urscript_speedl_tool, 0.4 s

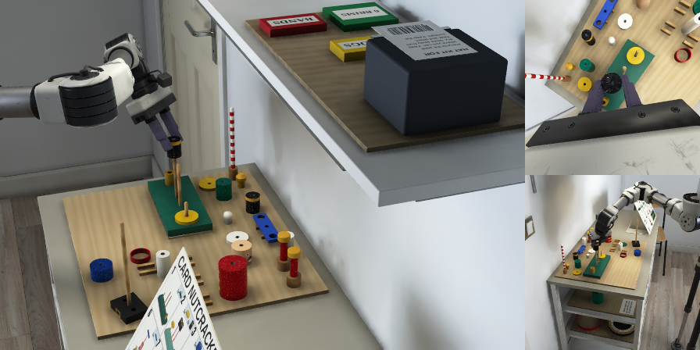R -206 868 1747, 45 86 -23, -46 0 -89, 32. Base. Camera 1044, 0 48 88, 100 1 0

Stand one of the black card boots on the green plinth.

speedl(in_tool([-0.012, 0.000, 0.023, 0.00, 0.00, 0.00]), a=5)
rq_move(187)
set_base([0.000, 0.000, 0.000])
